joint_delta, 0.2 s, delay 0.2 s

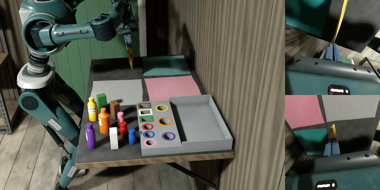R joints 102 29 -89 109 94 -90 -14, 421 -61 1001, 14 3 -99, -99 -8 -14, 2. L joints 109 40 -97 117 -83 87 -8, 407 130 1004, 15 2 -99, -98 -9 -15, 2. Torso joints 357. Base. Camera 421 -1621 1608, 3 87 -50, 100 -5 -3

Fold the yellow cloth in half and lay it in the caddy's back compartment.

R500531478436417555389498 L501414473397415466505498 B500500500
